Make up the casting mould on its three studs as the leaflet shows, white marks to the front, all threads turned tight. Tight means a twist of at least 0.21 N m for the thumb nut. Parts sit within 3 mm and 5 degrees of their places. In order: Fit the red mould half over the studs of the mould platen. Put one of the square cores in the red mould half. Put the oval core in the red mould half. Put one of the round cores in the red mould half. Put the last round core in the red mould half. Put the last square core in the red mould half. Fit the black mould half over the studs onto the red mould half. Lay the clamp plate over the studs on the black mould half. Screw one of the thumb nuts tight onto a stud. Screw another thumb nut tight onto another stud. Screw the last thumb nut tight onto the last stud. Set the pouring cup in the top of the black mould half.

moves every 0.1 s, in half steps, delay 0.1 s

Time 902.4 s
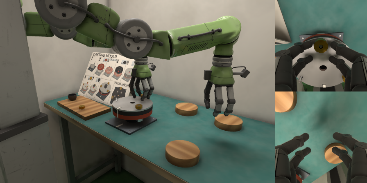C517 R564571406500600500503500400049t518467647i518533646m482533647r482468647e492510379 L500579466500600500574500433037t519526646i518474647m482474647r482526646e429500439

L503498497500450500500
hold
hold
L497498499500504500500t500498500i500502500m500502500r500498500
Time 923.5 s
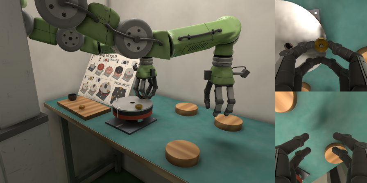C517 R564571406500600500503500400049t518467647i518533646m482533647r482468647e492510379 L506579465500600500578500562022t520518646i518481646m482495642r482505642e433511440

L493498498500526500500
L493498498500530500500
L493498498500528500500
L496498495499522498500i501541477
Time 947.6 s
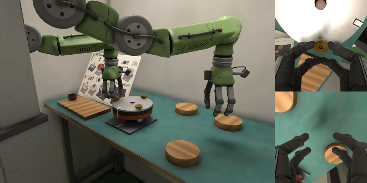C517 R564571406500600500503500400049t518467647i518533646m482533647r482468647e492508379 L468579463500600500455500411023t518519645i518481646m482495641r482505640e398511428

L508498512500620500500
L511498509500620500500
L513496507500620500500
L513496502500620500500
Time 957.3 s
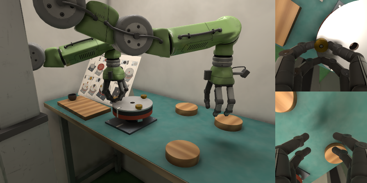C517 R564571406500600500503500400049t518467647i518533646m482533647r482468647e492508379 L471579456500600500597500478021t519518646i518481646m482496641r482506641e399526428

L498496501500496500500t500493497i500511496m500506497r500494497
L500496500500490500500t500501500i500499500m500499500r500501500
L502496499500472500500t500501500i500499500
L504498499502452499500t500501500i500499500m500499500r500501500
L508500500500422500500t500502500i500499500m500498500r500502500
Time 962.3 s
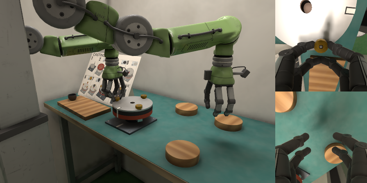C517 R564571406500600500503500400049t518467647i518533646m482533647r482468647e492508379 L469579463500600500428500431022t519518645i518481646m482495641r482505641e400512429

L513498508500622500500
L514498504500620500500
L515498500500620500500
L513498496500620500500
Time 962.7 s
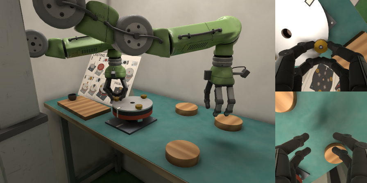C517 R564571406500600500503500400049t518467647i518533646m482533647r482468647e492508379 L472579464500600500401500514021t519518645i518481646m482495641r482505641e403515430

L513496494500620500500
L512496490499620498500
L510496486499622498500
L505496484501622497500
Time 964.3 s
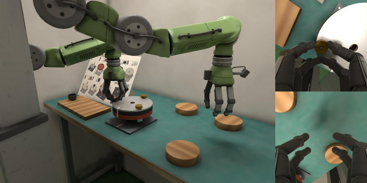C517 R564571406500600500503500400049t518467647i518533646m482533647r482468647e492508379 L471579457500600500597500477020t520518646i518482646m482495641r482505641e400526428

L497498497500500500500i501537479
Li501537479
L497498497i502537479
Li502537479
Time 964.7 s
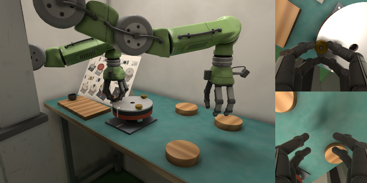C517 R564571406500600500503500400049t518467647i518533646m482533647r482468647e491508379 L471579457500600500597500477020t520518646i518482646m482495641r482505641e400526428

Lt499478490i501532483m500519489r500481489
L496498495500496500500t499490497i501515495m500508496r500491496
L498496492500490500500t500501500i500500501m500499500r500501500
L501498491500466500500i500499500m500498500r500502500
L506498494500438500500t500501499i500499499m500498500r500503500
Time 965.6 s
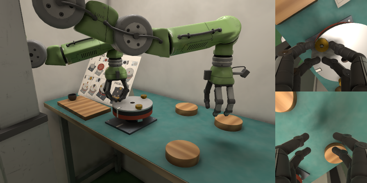C517 R564571406500600500503500400049t518467647i518533646m482533647r482468647e492508379 L473578457500600500592500539028t519523646i518478646m482491642r482509642e402523429

L509498514501380497500t499503501m500488504r500511504
L503498516502380499500t499499500m500493502r500507502
L498498515500380500500t500498500m500496501
L498498515499380498500
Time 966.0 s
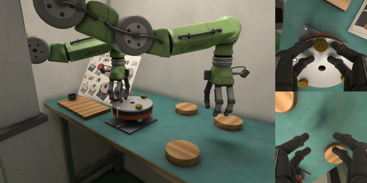C517 R564571406500600500503500400049t518467647i518533646m482533647r482468647e492508379 L475579460500600500526500597037t518527646i518474647m482476646r482523646e404520430

L495500516500380500500
L490500516500380500500
L485498513500380500500
L484498509502380499500
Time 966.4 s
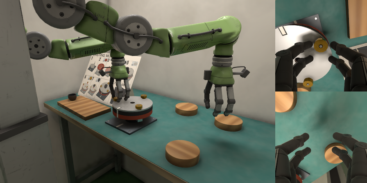C517 R564571406500600500503500400049t518467647i518533646m482533647r482468647e492508379 L475579463500600500441500580036t519526646i518474647m482475646r482525646e405516431

L483498505502382499500
L482498502500382500500e488492495
L481498500500380500500
L480500496500380500500
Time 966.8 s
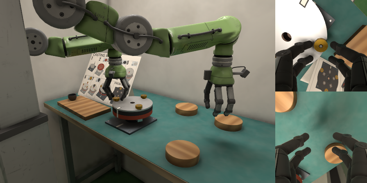C517 R564571406500600500503500400049t518467647i518533646m482533647r482468647e492508379 L472578465500600500400500504036t519526646i518474647m482475646r482525646e402514430

L482500491500380500500
L486500488500380500500
L487498485500380500500
L491498484500380500500
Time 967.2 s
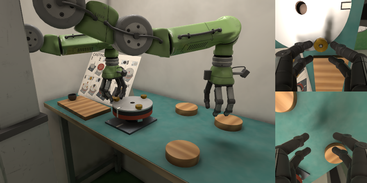C517 R564571406500600500503500400049t518467647i518533646m482533647r482468647e492508379 L468579463500600500435500424036t519526646i518474647m482475646r482525646e400510429

L495500483500380500500
L498500482500382500500
L503498482500382500500
L505498484500384500500
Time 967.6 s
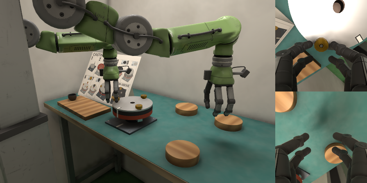C517 R564571406500600500503500400049t518467647i518533646m482533647r482468647e492508379 L467579460500600500518500402036t519526646i518474647m482475646r482525646e398506428

L505500488500420500500
L501500496500466500500
hold
Le492550496
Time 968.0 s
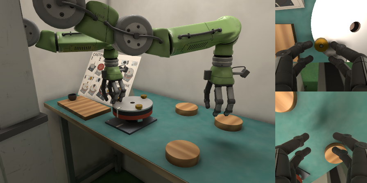C517 R564571406500600500503500400049t518467647i518533646m482533647r482468647e492508379 L468579458500600500570500428036t519526646i518474647m482475646r482525646e398506428

hold
hold
L497498499502504499500t500499500i500503499m500501500r500499500
L496498499502514499500t500493500i500508499m500507500r500494500
L495500504500542500500t500489500i500512499m500511500r500489500
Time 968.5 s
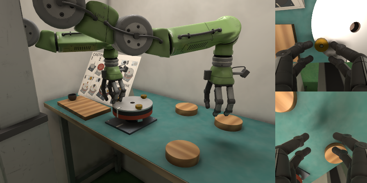C517 R564571406500600500503500400049t518467647i518533646m482533647r482468647e492508379 L468578458500600500568500427034t519525646i518476647m482475646r482525646e398506428

L492500509498574501500t500489500i500511500m500511500r500489500
L492498513500600500500t500497498i500508497m500505498r500495498
L492500515500614500500t500487493i500523489m500517491r500484491
L497500516500618500500t499476487i500535480m500528483r500473483
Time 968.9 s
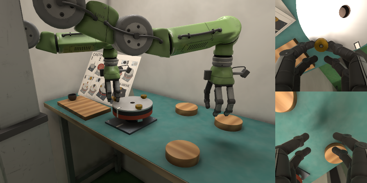C517 R564571406500600500503500400049t518467647i518533646m482533647r482468647e492508379 L467578460500600500515500401025t519521647i518480647m482486645r482514645e398507428

L500498515500620500500t499474487i500537479m500527484r500473484
L504498513500620500500t499472487i500539478m500522487r500478488
L506498513500620500500
L509498510499620498500
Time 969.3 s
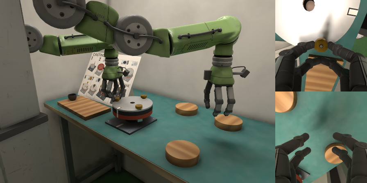C517 R564571406500600500503500400049t518467647i518533646m482533647r482468647e492508379 L468579464500600500432500426022t518519645i518481646m482495640r482505640e399511429

L513498507500620500500
L514498504500620500500
L515498500500620500500
L515496495500620500500
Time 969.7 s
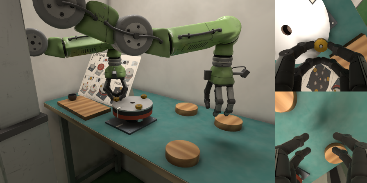C517 R564571406500600500503500400049t518467647i518533646m482533647r482468647e492508379 L472579465500600500400500506022t518518645i518481646m482495641r482505641e402514430

L514496491500622500500
L511498488499620498500
L508498487500616500500
L505496488500594500500
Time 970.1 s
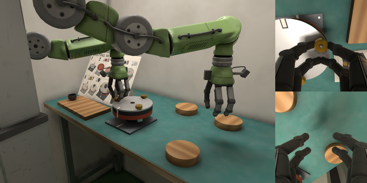C517 R564571406500600500503500400049t518467647i518533646m482533647r482468647e492508379 L475579463500600500443500582022t518518646i518481646m482495641r482505641e404517431

L501496489500570500500
L499498490500558500500
L498498492500554500500t501479491i499532484m500515493r500485493
L497496490500554500500t501486495i499523491m500507498r500494498
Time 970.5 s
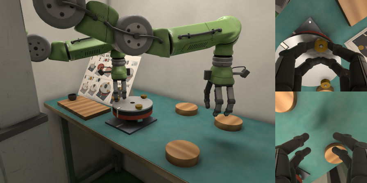C517 R564571406500600500503500400049t518467647i518533646m482533647r482468647e492508379 L476579461500600500493500600022t518519646i518481646m482495641r482505641e405519430

L497496490500556500500t500489496i499520492m500503499r500497499
L495498491500556500500t500485494i499524490m500508496r500493496
L493498492500556500500t500486495i499522491m500506497r500494497
L494498494500556500500t500487496i499520493m500504498r500496499
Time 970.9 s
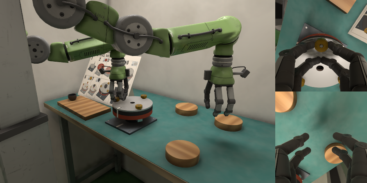C517 R564571406500600500503500400049t518467647i518533646m482533647r482468647e492508379 L476579459500600500534500594022t519519646i518481646m482494642r482506641e404520430

L494498494500552500500t499486495i499521492m500506497r500494498
L496498495500532500500t499483493i499525489m500510495r500490495
Lt499481492i499530486m500514493r500487493
Lt499478490i500533483m500517490r500484490
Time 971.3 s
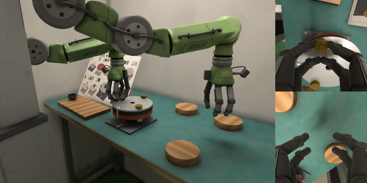C517 R564571406500600500503500400049t518467647i518533646m482533647r482468647e492508379 L475579458500600500560500580022t519519646i518481646m482494642r482506642e403521430

Lt499476488i500536480m500520488r500481488
Lt499480491i500530486m500516491r500484491
L498498501500500500500t500493498i500511497m500506498r500495498
L498498501500498500500t500501500i500499500m500499500r500501500
L497498499500496500500t500502500i500499500m500499500r500502500
L499500498500494500500t500502500i500499500m500498500r500502500
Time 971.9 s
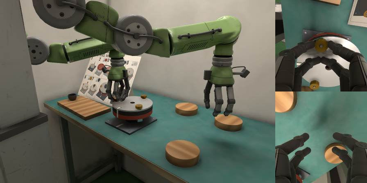C517 R564571406500600500503500400049t518467647i518533646m482533647r482468647e492508379 L475579458500600500558500581024t520520646i518480647m482494642r482506642e403521430

Lt500502500i500498500m500498500r500502500
Lt499505500i500495499m500492501r500508501
Li500495500m500487503r500513503
Lt499502500i500497500m500487504r500513504
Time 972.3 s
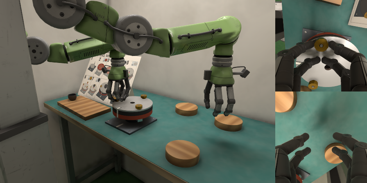C517 R564571406500600500503500400049t518467647i518533646m482533647r482468647e492508379 L475579458500600500556500583030t520523646i518477647m482490642r482510642e404521430

Lt499497500i500503500m500497503r500503503
Lt500491500i500509500m500501502r500495502
Lt500488500i500512500m500503501r500492501
Lt500493500i500510500m500504500r500496500
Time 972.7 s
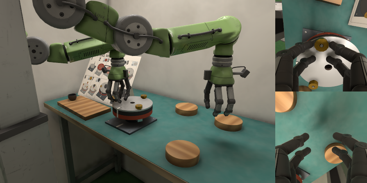C517 R564571406500600500503500400049t518467647i518533646m482533647r482468647e492508379 L475579458500600500556500583029t518522647i518478647m482481646r482518646e404521430

Lt500501499i500500499m500505500r500497500
L496500499t500492497i500511496m500508497r500492497
Lt500480492i500526489m500521490r500478490
Lt500471486i500538480m500532481r500468480
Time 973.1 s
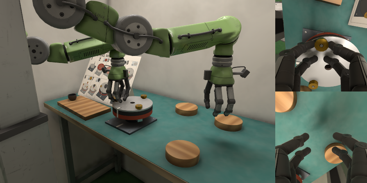C517 R564571406500600500503500400049t518467647i518533646m482533647r482468647e492508379 L475579458500600500556500583025t519521647i518480647m482487646r482512646e404521430

L497498499500502500500t500469484i500540477m500528482r500472481
L497498497500512500500i500540477
L494498495500522500500t500470485r500474483
L494498495500526500500
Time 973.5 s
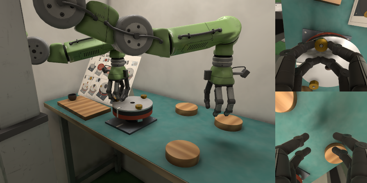C517 R564571406500600500503500400049t518467647i518533646m482533647r482468647e492508379 L475579458500600500559500581021t519518647i518481647m482494642r482504642e404521430

L494498495500528500500
L492498496500530500500
L493498498500528500500
L493498498500522500500
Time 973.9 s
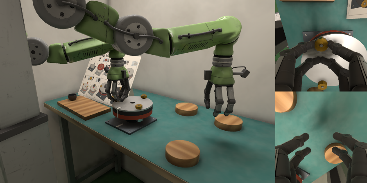C517 R564571406500600500503500400049t518467647i518533646m482533647r482468647e492508379 L475579457500600500574500567022t520519647i518481647m482494642r482504642e403522429

L493498498500516500500
L496498499500512500500
L497498497500512500500
L498498494500512500500
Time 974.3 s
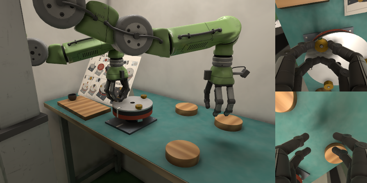C517 R564571406500600500503500400049t518467647i518533646m482533647r482468647e492508379 L474579458500600500581500558021t520518647i518481647m482494642r482504642e402522429

L500498494500510500500t498471485i501540477
L500498494i501539477
Li501539477
L502498493499500498500i501539477
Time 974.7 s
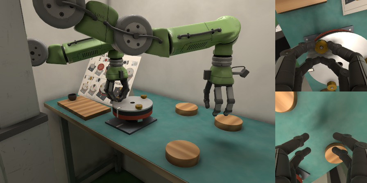C517 R564571406500600500503500400049t518467647i518533646m482533647r482468647e491508379 L473579458499600500585501553020t519518647i518482646m482494642r482504642e402522429

Li502539477
L499498498500500500500i502539477
Li502539477
Lt500471485i502538478
Li502538478
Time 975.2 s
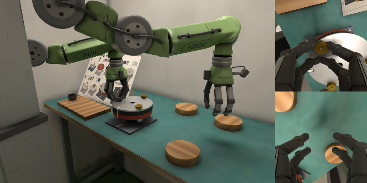C517 R564571406500600500503500400049t518467647i518533646m482533647r482468647e492508379 L473579458499600501585501553019t518518646i518483646m482494642r482504642e402522429

Lt500475488i501534482m500523486r500477486
L502498493499498498500t500489496i501515494m500510495r500490495
L503498491499496498500t499500500i500500501m500499500r500501500
L506498492499484498500t499501500i500499500m500498500r500502500
L506498494499470498500t499501500i500499500m500497500r500503500
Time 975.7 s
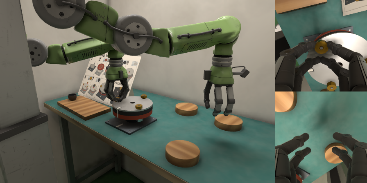C517 R564571406500600500503500400049t518467647i518533646m482533647r482468647e492508379 L473579458499600501584500554022t519519647i518482647m482493643r482505643e402522429

L506498498499462498500t500501499i500499499
L504500501499462498500t500503499i500498499m500495500r500505500
L503500501500474500500t500506499i500494499m500488502r500514502
L500498500t500507500m500487503r500515503
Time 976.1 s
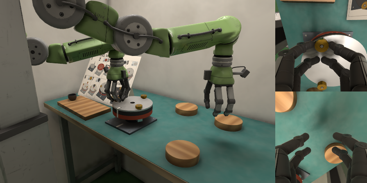C517 R564571406500600500503500400049t518467647i518533646m482533647r482468647e492508379 L475579458500600500569500573028t518522646i518479647m482490643r482508643e403522429

L500498500500498500500t500503500i500497500m500489503r500512503
Lt500499500r500507502
Lt500499500m500499501r500501501
Lt500494500i500506500m500507500r500494500
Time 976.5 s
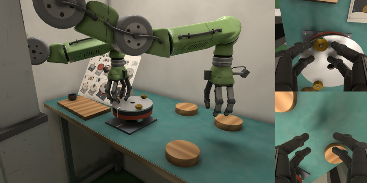C517 R564571406500600500503500400049t518467647i518533646m482533647r482468647e492508379 L475579458500600500565500576038t518527646i518474646m482477646r482523646e404521430

Lt500489500i500511500m500511500r500489500
Lt500489500i500511500
Li500503500m500504500r500496500
Lt500497499i500506498m500503499r500497499
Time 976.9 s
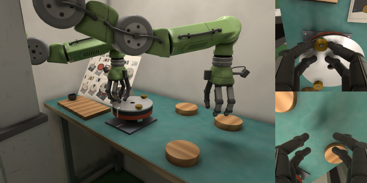C517 R564571406500600500503500400049t518467647i518533646m482533647r482468647e492508379 L475579458500600500565500576025t518520647i518479647m482485646r482515646e403521430

Lt500486494i500522491m500517492r500483492
Lt500476488i500536482m500530483r500470483
Lt500472485i500540477m500531480r500469480
L495498497500510500500m500526483r500474483
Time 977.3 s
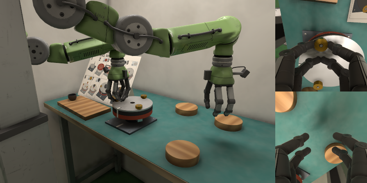C517 R564571406500600500503500400049t518467647i518533646m482533647r482468647e492508379 L475579458500600500565500576022t518518647i518481647m482495642r482505642e403521430

L494498495500520500500t500472486i500541477m500527483r500473483
L494498495500526500500i500540477
L492498496500528500500
L492498496499528498500
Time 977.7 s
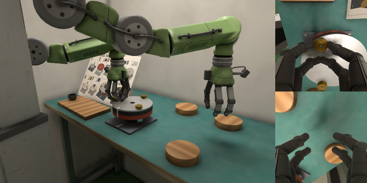C517 R564571406500600500503500400049t518467647i518533646m482533647r482468647e492508379 L475579457500600500574500567021t518518646i518481646m482495642r482505642e403522429

L492498496500528500500
L492498496500528500500
L492498496500528500500
L493498498500518500500
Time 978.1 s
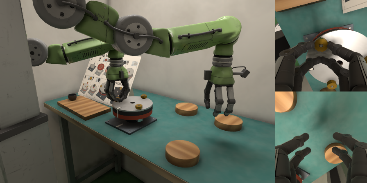C517 R564571406500600500503500400049t518467647i518533646m482533647r482468647e492508379 L474579457500600500586500550021t518518646i518481646m482495642r482505642e402522429

hold
L496498499500502500500
hold
hold
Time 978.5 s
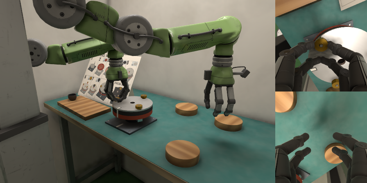C517 R564571406500600500503500400049t518467647i518533646m482533647r482468647e492508379 L474579457500600500590500543021t519518646i518481646m482495642r482505642e402523429

L496498499500510500500
L493498498500520500500
L493498498500526500500
L493498498500528500500
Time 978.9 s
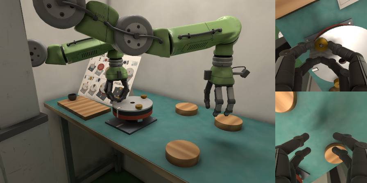C517 R564571406500600500503500400049t518467647i518533646m482533647r482468647e492508379 L473579457500600500593500537022t519518646i518481646m482495642r482505642e401523429

L493498498500524500500
L494498500502518499500
L499500498500494500500
hold
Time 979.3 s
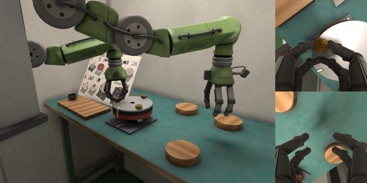C517 R564571406500600500503500400049t518467647i518533646m482533647r482468647e492508379 L472579457500600500598500522021t520518646i518481646m482495642r482505642e401524429

L500498494
Lt499471485i501539478
Li501539478
L499498496500500500500i501539478
